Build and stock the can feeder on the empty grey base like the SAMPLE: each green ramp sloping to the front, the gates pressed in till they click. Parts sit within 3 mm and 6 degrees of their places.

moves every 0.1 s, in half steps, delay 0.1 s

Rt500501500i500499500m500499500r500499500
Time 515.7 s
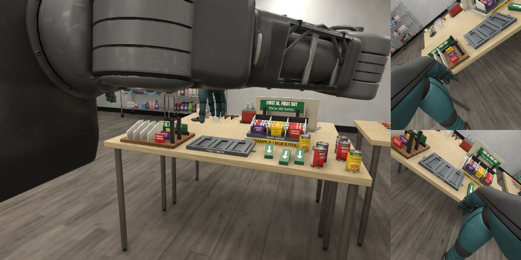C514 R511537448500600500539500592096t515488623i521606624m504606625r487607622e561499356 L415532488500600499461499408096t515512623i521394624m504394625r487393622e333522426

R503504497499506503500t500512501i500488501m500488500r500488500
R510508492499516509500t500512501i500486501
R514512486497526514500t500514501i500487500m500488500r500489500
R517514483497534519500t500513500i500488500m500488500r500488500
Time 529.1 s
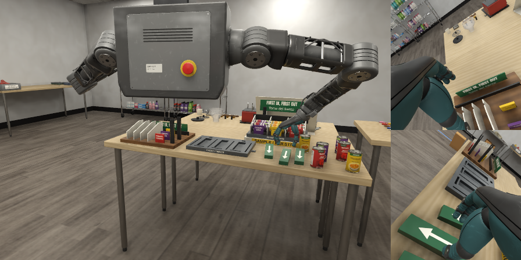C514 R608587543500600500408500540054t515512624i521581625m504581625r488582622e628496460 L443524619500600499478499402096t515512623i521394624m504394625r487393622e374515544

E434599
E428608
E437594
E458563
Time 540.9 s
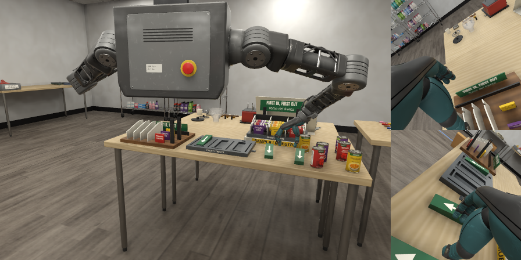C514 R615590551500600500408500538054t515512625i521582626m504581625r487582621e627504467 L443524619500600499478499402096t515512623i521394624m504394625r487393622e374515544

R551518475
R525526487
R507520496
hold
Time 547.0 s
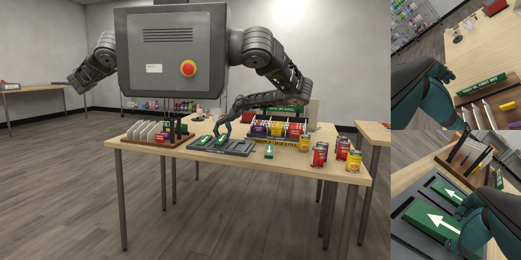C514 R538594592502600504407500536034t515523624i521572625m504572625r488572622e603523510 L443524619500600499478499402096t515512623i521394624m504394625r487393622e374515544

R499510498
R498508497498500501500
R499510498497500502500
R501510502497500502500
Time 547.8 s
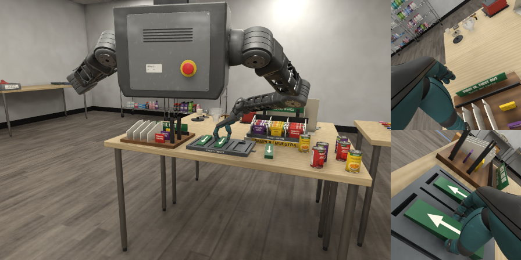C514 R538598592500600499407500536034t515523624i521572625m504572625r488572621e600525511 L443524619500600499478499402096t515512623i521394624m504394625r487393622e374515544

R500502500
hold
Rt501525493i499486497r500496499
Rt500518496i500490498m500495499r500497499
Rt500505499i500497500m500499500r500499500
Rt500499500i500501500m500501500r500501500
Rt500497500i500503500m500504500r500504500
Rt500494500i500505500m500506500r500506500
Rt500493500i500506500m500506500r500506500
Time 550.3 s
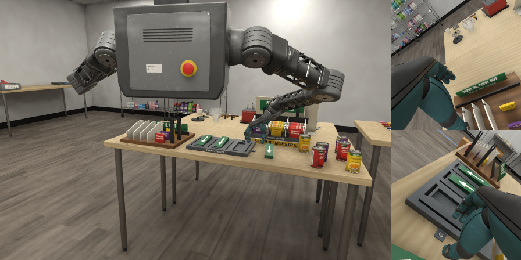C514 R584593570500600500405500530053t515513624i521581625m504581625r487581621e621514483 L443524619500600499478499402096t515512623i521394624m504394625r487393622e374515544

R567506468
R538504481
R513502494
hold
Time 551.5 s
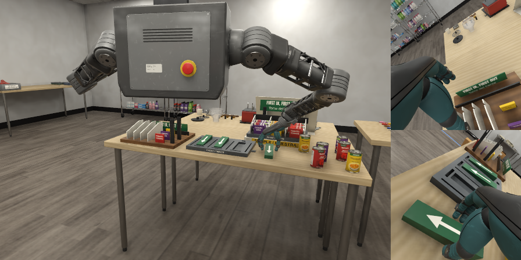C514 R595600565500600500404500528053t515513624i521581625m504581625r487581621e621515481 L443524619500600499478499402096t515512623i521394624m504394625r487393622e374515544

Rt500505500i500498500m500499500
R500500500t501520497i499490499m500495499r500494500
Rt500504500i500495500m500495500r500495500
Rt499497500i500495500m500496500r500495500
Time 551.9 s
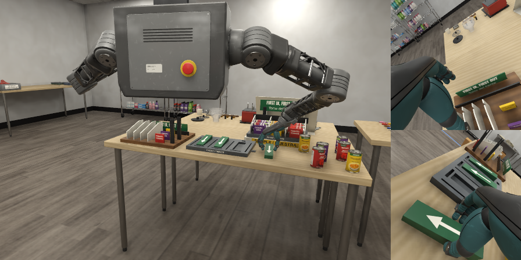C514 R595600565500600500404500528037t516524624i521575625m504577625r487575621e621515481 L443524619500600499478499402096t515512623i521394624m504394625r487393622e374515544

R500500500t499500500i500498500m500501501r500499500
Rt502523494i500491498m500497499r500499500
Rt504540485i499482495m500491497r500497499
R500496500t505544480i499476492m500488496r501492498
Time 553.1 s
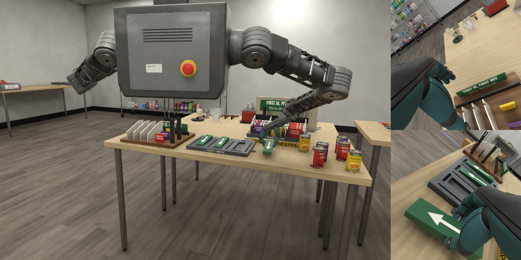C514 R595595565500600500404500528034t517525624i521574625m504573625r487572621e622513480 L443524619500600499478499402096t515512623i521394624m504394625r487393622e374515544

R468478517i500487497
R442472532t499523493i500486497
R422480542502502499500t500525493i500485497m501494499r500495499
R409490547t500528491i500484496m501493498
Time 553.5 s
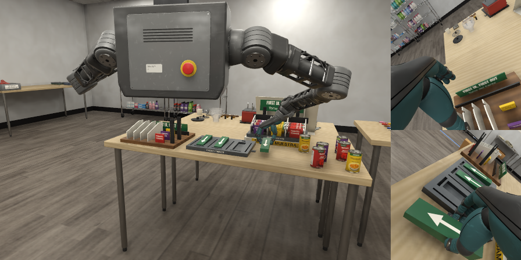C514 R590592568500600500404500528035t516524624i521574625m504574625r488573622e622513482 L443524619500600499478499402096t515512623i521394624m504394625r487393622e374515544

R404496551502502499500t501530490i499482496m500492498r500494499
R409496550502502499500t500529490i499483496
R415496546502502499500
R433502537502502499500
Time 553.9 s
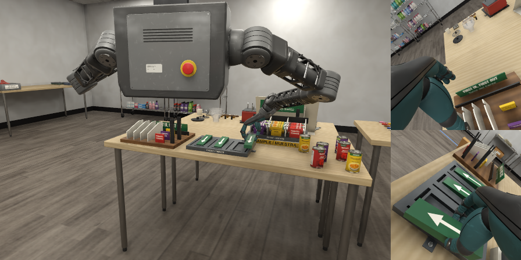C514 R572591578501600501405501530034t516524624i521573625m504573625r487572622e617517492 L443524619500600499478499402096t515512623i521394624m504394625r487393622e374515544

R457514522t500528491m501493498
R482520509
Rt500527491i500484496
hold
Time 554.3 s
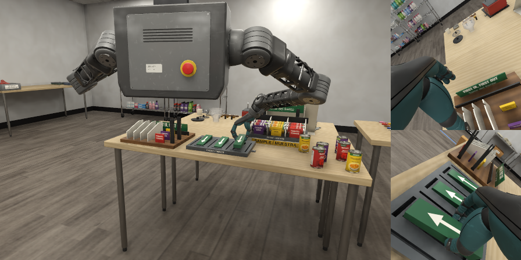C514 R562593583502600501405501531034t516524624i521573625m504573625r487572622e613520498 L443524619500600499478499402096t515512623i521394624m504394625r487393622e374515544

Rt500526492i500485497m500494499
R498500501
hold
R497500499502504499500t499525492m500494498
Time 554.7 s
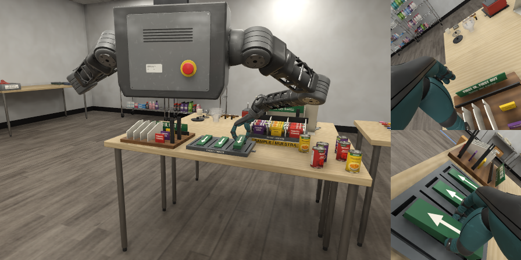C514 R562593583501600501405501531034t516524624i521573625m504573625r487572622e613520498 L443524619500600499478499402096t515512623i521394624m504394625r487393622e374515544

R497498499503506498500t499524493i500486497r501495499
R499498498503506498500t499523493
Rm501495498
R500500500
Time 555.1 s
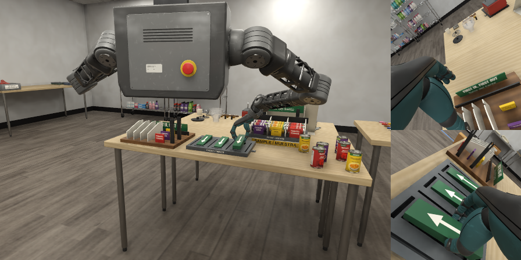C514 R561593583503600503406501534034t516524624i521573625m504573625r488572622e613520497 L443524619500600499478499402096t515512623i521394624m504394625r487393622e374515544

hold
Rt500526492i499485497m500494499
hold
R500500500
R498504501
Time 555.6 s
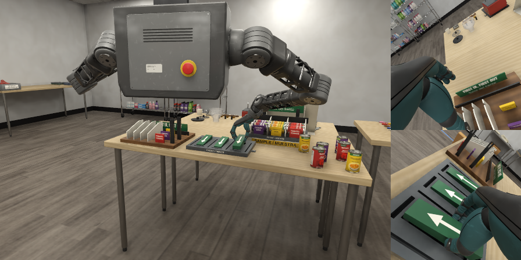C514 R561593583503600503406501534034t516524624i521573626m504574625r488573622e613520497 L443524619500600499478499402096t515512623i521394624m504394625r487393622e374515544

R498508501
R500510500t499524493i500486497
R501510497
R500508496
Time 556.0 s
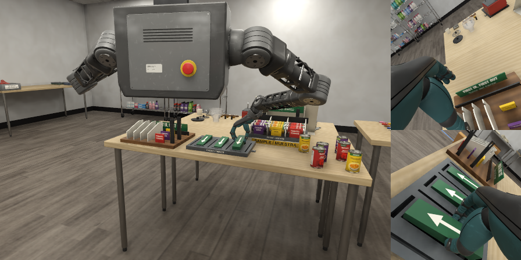C514 R561594583503600503406501534034t516524624i521573626m504573625r488573622e613520497 L443524619500600499478499402096t515512623i521394624m504394625r487393622e374515544

R499508498498500501500t499523493i500487497m500495499
R501510502497500502500
R501512502495500503500
R501512502495500503500
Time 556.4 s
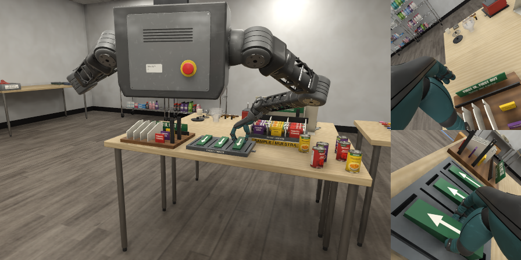C514 R561596583502600502406501534035t516524624i521573626m504574625r488573622e612521497 L443524619500600499478499402096t515512623i521394624m504394625r487393622e374515544

R501510502495502503500t500524493i499486497r500495499e495498510
R501506502
hold
R500504500
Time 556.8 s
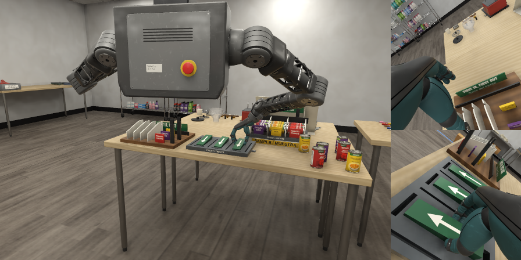C514 R561598583500600499406500535034t516524624i521573625m504573625r487572622e611521499 L443524619500600499478499402096t515512623i521394624m504394625r487393622e374515544

R500500500
R499500498
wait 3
R500500500
hold
hold
Li501500500m501500500r500516501
Li502500500r500543492
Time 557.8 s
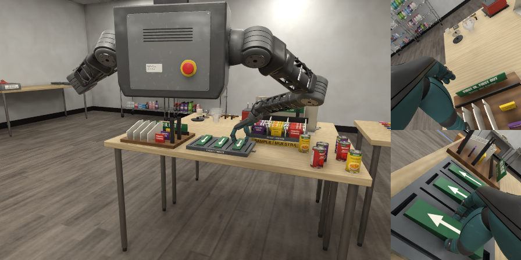C514 R561598583500600499406500535034t516524624i520573625m504573625r487572622e611521499 L443524619500600499478499402096t515512623i521394624m504394625r487394622e374515543

Li502500500m502500500r502561465
Lr503546448
hold
hold
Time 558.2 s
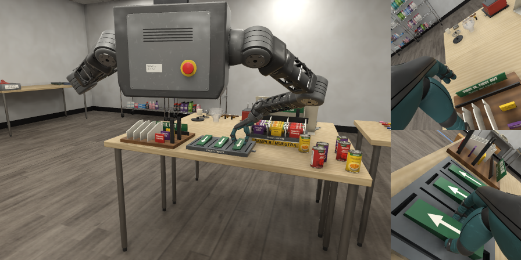C514 R561598583500600499406500535034t516524624i520573625m504573625r487572622e611521499 L443524619500600499478499402096t515512623i523394624m506394625r490460579e374515543

Lr500501494
R500500500502500499500t500521494i500488498r500496499 Lr500499496
Rt500509498i500495499m500498499r500498500 Lr500499497
Rt500499500i500501500m500501500r500501500
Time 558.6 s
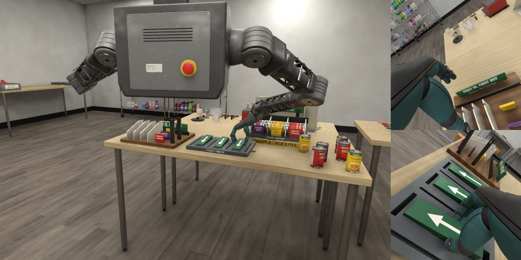C514 R561598583500600500406500535035t516524624i521573626m504573625r487573622e612521498 L443524619500600499478499402096t515512623i523394624m506394625r490460567e374515543

Rt500497500i500503500m500503500r500503500
Rt500496500i500505500m500505500r500505500
Rt500493500i500506500m500506500r500506500
Rt499494500i500502500m500502500r500504500
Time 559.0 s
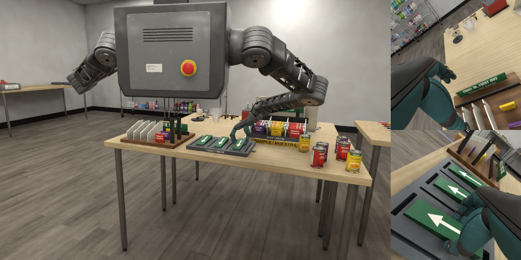C514 R561598583500600500406500535043t516519624i521578626m504578625r487577622e612521498 L443524619500600499478499402096t515512623i523394624m506394625r490460566e374515543

Rt499497500r500501500
Lt500497501i500504501m500504500
R505478492 L506510494497502492500t500488501i500515501m500512500
R514448484 L512522485494502480500m500512500
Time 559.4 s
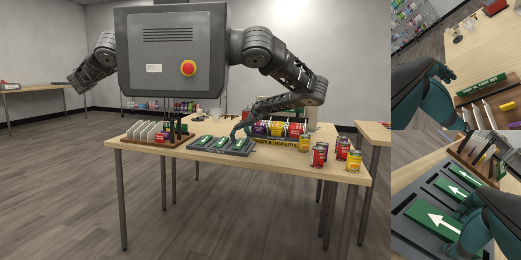C514 R561598583500600500406500535049t515515624i521579626m504579625r487579622e612521498 L443524619500600499478499402096t515510624i523398625m506396625r490460566e374515543

R533430465 L517534478491504470500t500488500i501511500m500512500
R549432446 L520538476489504467500t500489500i501511500m500512500
R557436433 L522540475488506462500t500487500i500512500m500512500
R558436431 L524542473488506462500t500487500i500511500m500512500
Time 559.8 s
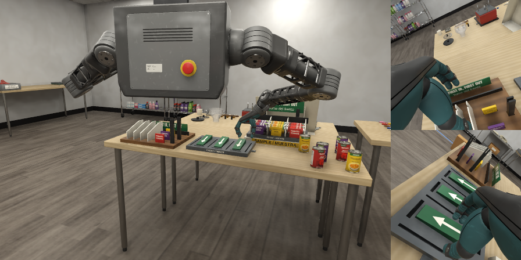C514 R568585575501600500406501535048t515515624i521579626m504579625r487579622e618515491 L447531615519598493476498403064t515494624i524416626m506413625r490460566e371519538

R559436432 L522544475488504462500t500489500i500512500m500512500
R559438432 L522544475488504462500t500490500i500505500m500512500
R559438432 L522544475488504462500t500492500i500506500m500505500
R559438432 L524544473488506462500t500497500m500504500
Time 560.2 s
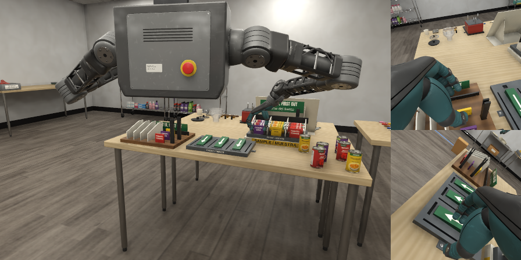C514 R580572561501600500406501535048t515515624i521579626m504579625r487579622e626504475 L452539609544588484472497404037t515480624i524427626m506429625r490460566e368524529

R559436432 L525544475488506462500t500497500
R560436434 L525544475488504462500t500495499i499503499m500504499r500500499
R559436432 L522544475488504462500t500498500i500500499m500501500
R557438433 L524546473487504464500i500499500m500499500
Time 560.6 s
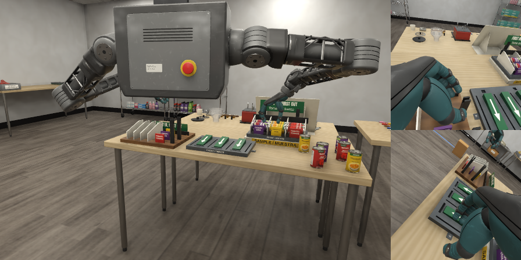C514 R592559548501600500406501535048t515515624i521579626m504579625r487579622e629492460 L458547604564573476468497405028t515475624i523432625m506432625r490460566e368531521

R553444441 L524546473489506464500
R545454451 L525546475489504464500r500500501
R528470469 L523546476489504464500
R512488485 L525544475488504465500
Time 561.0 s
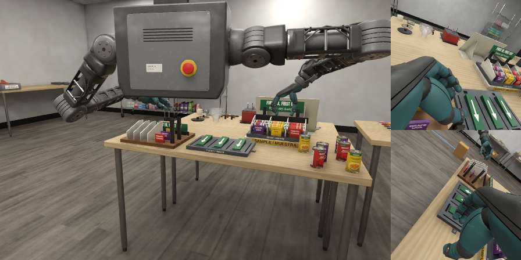C514 R601549536501600500406501535048t515515624i521579626m504579625r487579622e628481447 L463555598579552469464498407030t515475624i524430625m506430625r490460566e372540513

L523540476490504469500
L519534481492504472500
L511522488494504483500
L506510494497502492500
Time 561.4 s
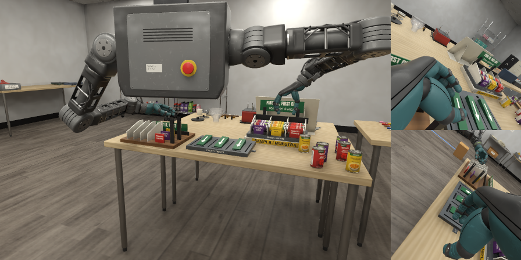C514 R602548536501600500406501535048t515515624i521579626m504579625r487579622e627479445 L468562593587532463461500408030t515475624i524430625m506430625r490460566e380549507

hold
R498500501
hold
L500510500
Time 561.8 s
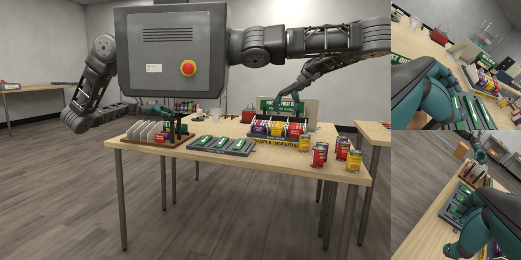C514 R602548536501600499406501535048t515515624i521579626m504579625r487579622e627479445 L468562593588531463461500408030t515475624i524430625m506430625r490460566e382551506

L500534500
L499558498498500501500
L501566497
L501556497
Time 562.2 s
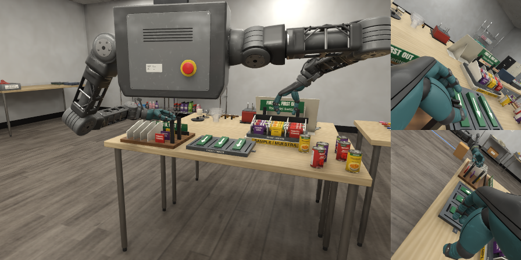C514 R602548536501600499406501535048t515515624i521579626m504579625r487579622e627479445 L468570593587531462461499408030t515475624i524430625m506430625r490460566e384552505

L499532498
hold
hold
Lt500495500i500505500m500505500
hold
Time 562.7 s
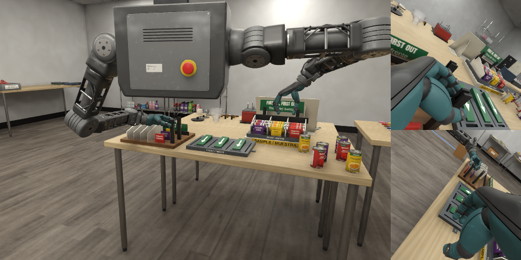C514 R602548536501600499406501535048t515515624i521579626m504579625r487579622e627479445 L468576593587531462461499408030t515475624i524430625m506430625r490460566e386554504

Lt500495500i500505500m500505500
Lt500496500i500505500m500505500
Lt500496500i500505500m500505500
Lt500496500i500505500m500505500
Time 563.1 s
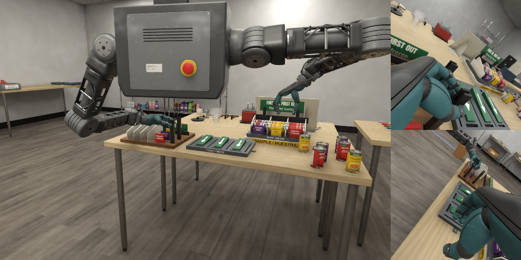C514 R602548536501600499406501535048t515515624i521579626m504579625r487579622e627479445 L468576593587531463461499408016t515469624i524437626m506438625r490460566e386554504

Lt500498500i500506500m500505500
Li500502499m500501499
Lt501491497i499503498m500503498r500500498
Lt501485495i499504498m500504497r500500497
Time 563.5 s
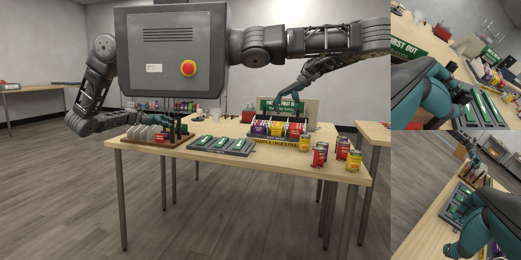C514 R602548536501600499406501535048t515515624i521579626m504579625r487579622e627479445 L468576593587531463461499408014t515469625i524441626m506440625r490460566e386554504

L501490502t501484495i499506498m500506497r500500497
L501468502i499507498m500507497r500500497
L500456500t501487496r500500497
L500468500r500500497
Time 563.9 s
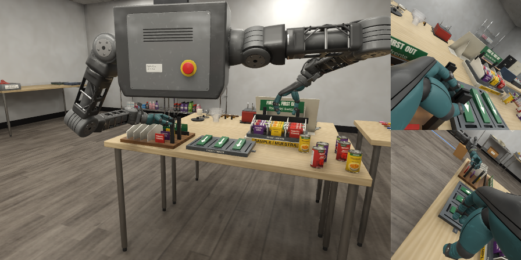C514 R602548536501600499406501535048t515515624i521579626m504579625r487579622e627479445 L468573593587531462461499408011t515466624i524440625m507440625r490460563e386553505

Lr500500497
hold
Lr500499497
L500498500
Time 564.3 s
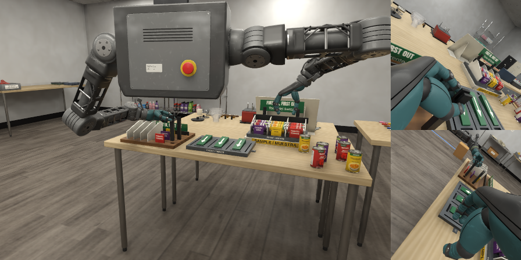C514 R602548536501600499406501535048t515515624i521579626m504579625r487579622e627479445 L468569593587531463461499408011t515466624i524440625m507440625r490459559e384552505

L503470501
L508436502t502486496r500499499
L539432506e488486526
L577454511
